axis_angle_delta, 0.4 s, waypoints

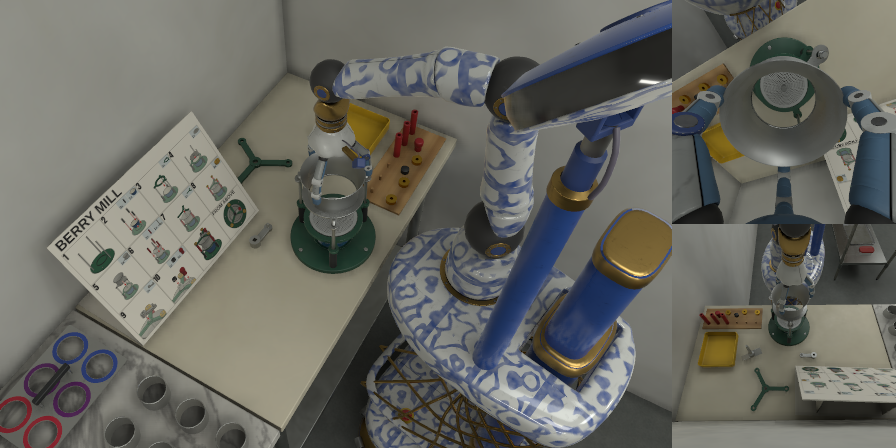R 395 91 236, -1 -1 -100, 69 73 -1, 129, tips 0 -75 147, 63 36 147, -60 35 148. Base. Camera -151 711 1222, 38 -44 -82, -75 -66 1

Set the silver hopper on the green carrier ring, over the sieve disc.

position: 0.0 0.0 -2.3; rotation: 0.10 -0.32 -0.94 0.6; gripper: 11.4; thumb: 0.0 1.1 0.2; index: -1.6 -1.1 0.3; middle: 1.2 -0.7 0.2
base: 0.0 0.0 0.0
